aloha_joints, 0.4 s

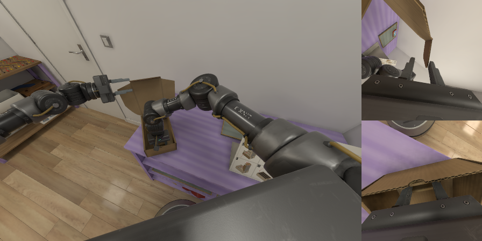R joints 83 -5 -117 76 -63 0 -8, 496 4 27, 0 0 -100, -2 100 0, 49. L joints 79 41 -86 85 -7 35 14, 649 88 364, 17 -98 -8, 46 1 89, 36. Torso joints 790. Base. Head -15 50. Camera 126 -20 682, 62 -17 -77, -26 -97 0
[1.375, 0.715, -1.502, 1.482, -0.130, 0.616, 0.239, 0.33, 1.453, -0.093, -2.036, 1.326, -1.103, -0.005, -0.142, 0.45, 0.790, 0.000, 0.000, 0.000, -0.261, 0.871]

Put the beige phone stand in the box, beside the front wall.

[1.381, 0.804, -1.487, 1.497, -0.161, 0.689, 0.257, 0.33, 1.445, -0.095, -2.042, 1.321, -1.097, -0.016, -0.143, 0.36, 0.790, 0.000, 0.000, 0.000, -0.260, 0.871]
